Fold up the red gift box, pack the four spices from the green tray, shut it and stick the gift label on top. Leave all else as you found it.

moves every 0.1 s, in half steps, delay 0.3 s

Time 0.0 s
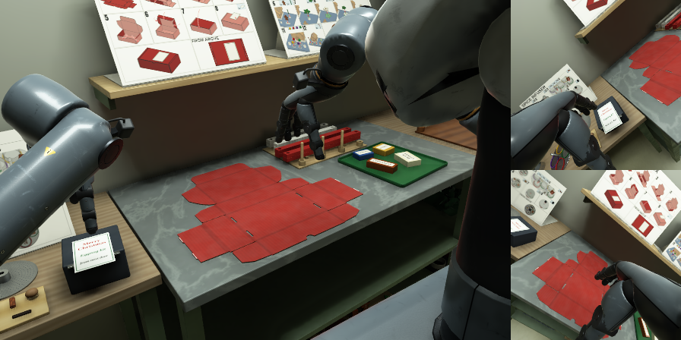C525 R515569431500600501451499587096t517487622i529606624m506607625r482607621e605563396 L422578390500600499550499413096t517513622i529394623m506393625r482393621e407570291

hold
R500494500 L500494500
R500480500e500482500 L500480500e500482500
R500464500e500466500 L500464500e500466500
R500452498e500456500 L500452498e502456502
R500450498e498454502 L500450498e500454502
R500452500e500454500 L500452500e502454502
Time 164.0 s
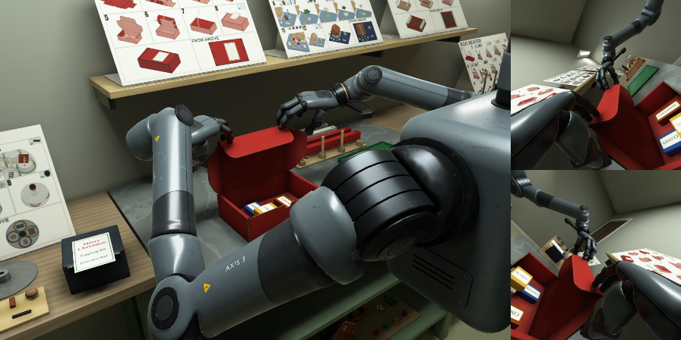C525 R517586502440579512421444476064t515506623i527586624m506586625r487540566e644576470 L470588470514580559446556437063t515493624i527414625m506413625r487460567e469599351

R491504491488534515500t503501500e494590461 L505502507510464483500t502493500i500502500m500504500e525526472
R490502495495534514500t502505500i500497500m500497499r500501499e469628445 L502500504509466489500t502493500i500502500m500504500r500500497
R494502499495536512500r500500498 L502500504509466491500i500503500m500503500r500500497
R494500501495536510500t501505500i500497500m500496500r500500497 L501502506509466491500t501496500i500502500
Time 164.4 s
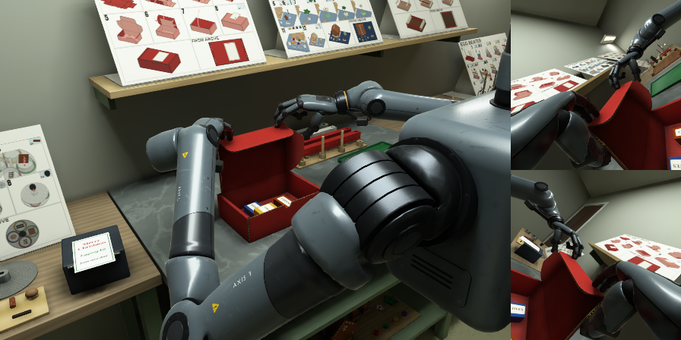C525 R515586500435575517425434504062t516507624i527585625m506586625r487540566e647584465 L471588472511574566474566430057t516489623i527415624m506417624r487460564e474605345

R489502505488526497500t501505500i500496500m500497500r500500497 L503502512493474491500i500502500r500499498
R479506504480514478500t501505500m500497500r500500497 L506504521471486489500t501498500r500499500
R471514505476494455500t502504500i500496500r500500497 L509512529448508495500t502499500r500499501
R468524503476472435500t502502500i500497500m500499500r500501498e449390591 L515522534431530503500i500501500r500500502e421412583
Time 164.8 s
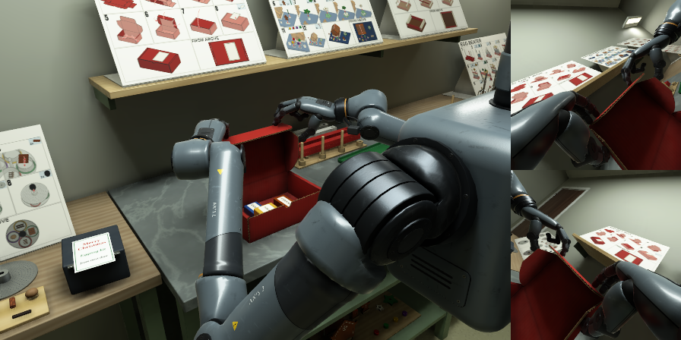C525 R514585501439575527430434526056t515510624i527583625m506582624r487540563e638604455 L472587473500575566496566425053t515487623i527416625m506419624r487459561e483613347

R479534490482458440500t502500500 L520530516441542506500t502499500r500500502e439420568
R495546471488454461500i499491500m500499500r500501501 L527542495459546506500t501499500r500501502e469454533
R506558462492462481500t501500500r500500502 L530554483480538502500t501499500
R507566467495474491500i499490501m500501500 L526560483492526499500r500500502
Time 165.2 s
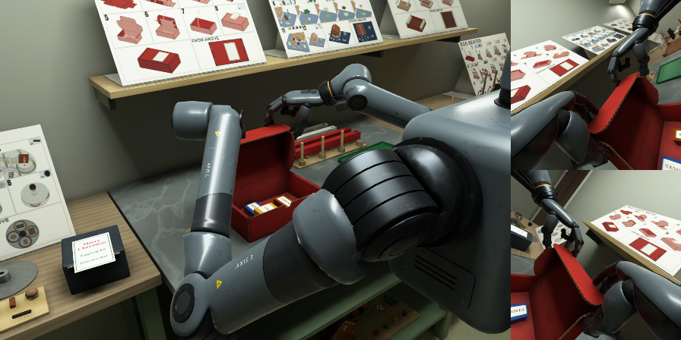C525 R511584500463592510410461519059t516510624i528590624m506581624r487541561e629585470 L474586475506592538481539410059t516488623i528408623m506418624r487459563e471599362

R506570481496484496500t501502500r500499502 L516558485498518496500
R505564488498488500500 L510536485504516496500r500500501
R511524475501486506500t501502500r500500502 L513522475508516497500
R521518468501484508500 L521516468510516497500
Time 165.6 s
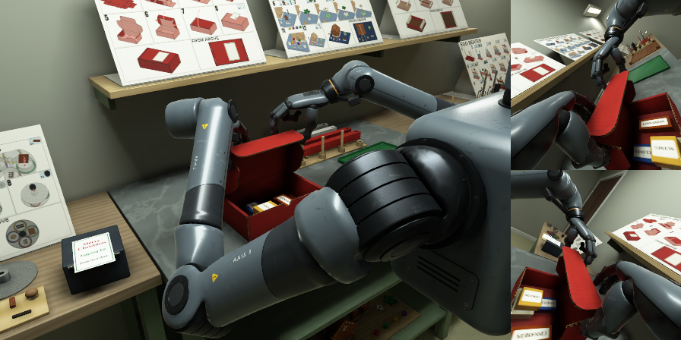C525 R514592492463593500407463501059t516507624i527584624m506581624r487541563e634587468 L480594470514593533463536414057t516490623i527414624m506419624r487459565e471601357

R519522470499484508500 L519520474509516495500
R514528479497484508500t500503500 L514528481507518495500t500497500
R510532485497482508500 L510532485506518497500
R510532483497482506500 L510532485504518496500
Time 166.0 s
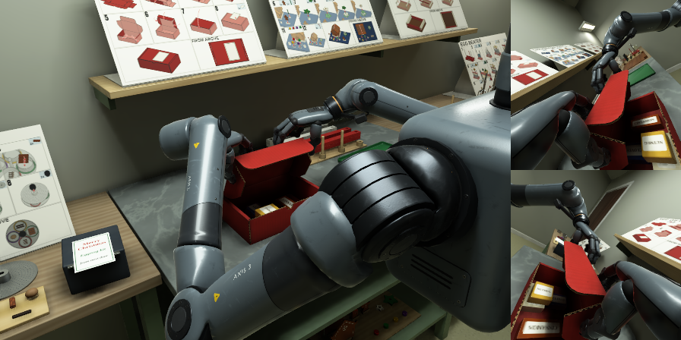C525 R517597486457590496410457490060t517506623i527583625m506582624r487541565e639590465 L484599464522590537454543422057t516491623i527415624m506419624r487460565e474605351

R510534483498482504500 L512534485502518496500
R508534485500482504500r500500501 L509534489502518496500
R505526490500486502500 L507524495502514498500
L502512498
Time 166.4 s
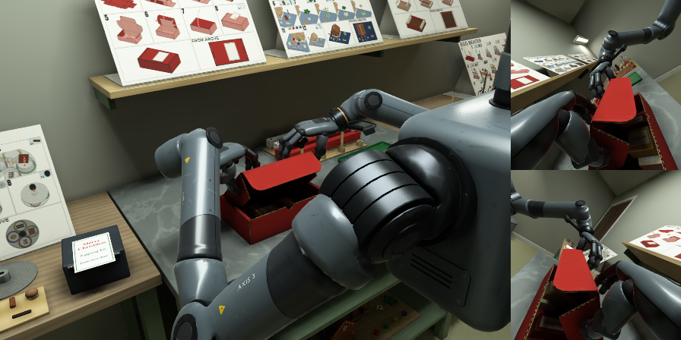C525 R520604483454588489415453478060t516506623i527583625m506582624r487541565e641593462 L486606461529588537445547431057t516491623i527416624m506419624r487460565e476607348

Lr500500501
hold
Ri500499500
R508498501500518496500t500501500 L502500496500502500500t500498500
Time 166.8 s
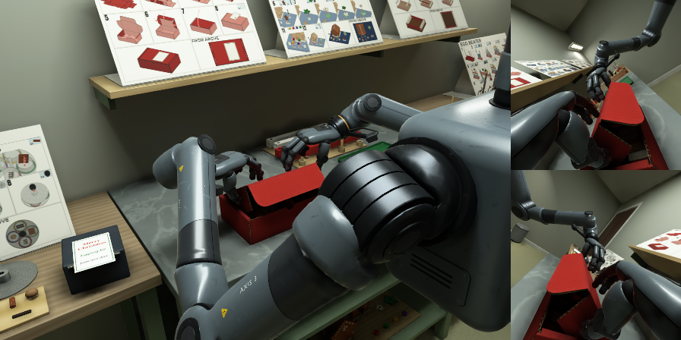C525 R520606482454588486416452475060t516506623i527583625m506582624r487541566e640595461 L486608460531588536443548434057t516491623i527416624m506419624r487460566e477608348

R522490502501542490500t500499500i500501500 L505500490498504502500t500501500i500499500r500500499
R530482501501556488500m500501500 L505500486498504502500i500499500m500499500
R530478497501558488500t500497500i500505500m500506500e535512473 L505498486498504502500t500502500i500499500m500498500
R532470477502548500500t501500500r500500501e532532457 L503500492498504502500t500503500i500498500m500497500
R533458451504534517500 Lt500503500i500498500m500496500
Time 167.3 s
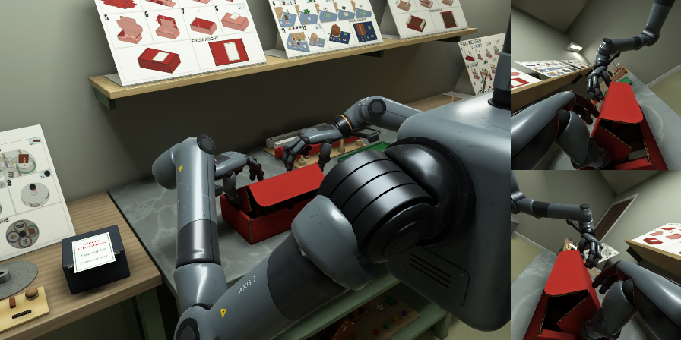C525 R523605483457590496410457492060t516506623i527583625m506582624r487541566e648593459 L487608459531588535441547434058t516491623i527414624m506419624r487460565e476608347

R519464430506518523500 Li500498500
R494478417504506522500
R471496427502500516500r500499500 Li500499500
R457508449503500512500 L498502500
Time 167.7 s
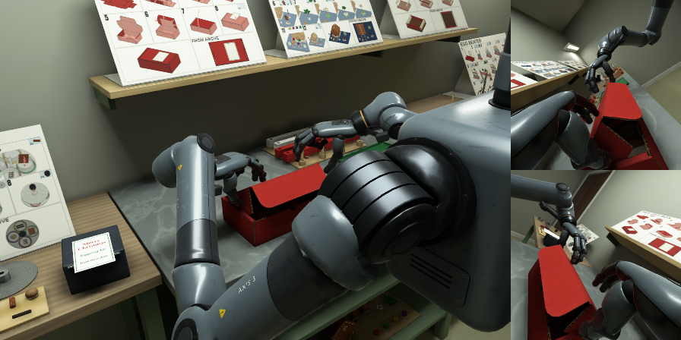C525 R530598476454588510414453519066t517505623i527587625m506587624r487541566e655601448 L487608457531589534439546435064t516494623i527412624m506416624r487460565e476607347

R458520482
R465530507
R474530517
R484524517500500498500 Li500501500
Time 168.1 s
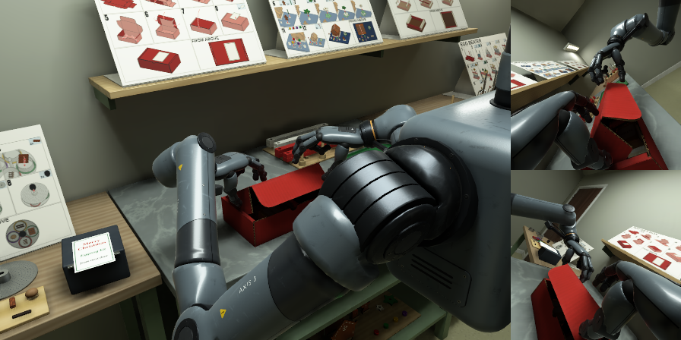C525 R523598463445582513420443519066t517506623i527588625m506587624r487540566e648611440 L487608457531589534439546435066t516495623i527410624m506415624r487460565e476607347

R488520515499500494500
R488518515499500492500t499501500 Li500501500
R488518515499498490500
R489518513497498488500 Li500502500
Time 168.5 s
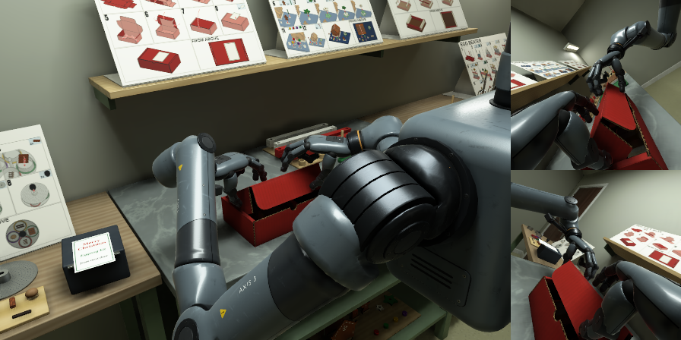C525 R518603466446583513419444519066t517505623i527588625m506587624r487540566e645611442 L487608457531589534439546435066t516495623i527410624m506415624r487460565e476607347

R491520509496500481500i500499500 L502506500498506502500
R492524503494500475500 L504512498496512504500m500498500r500500501
R492524499493500467500t498501501 L506514501493514507500
R492524497491500465500t498502501i500496501 L506514503493514509500t501499500
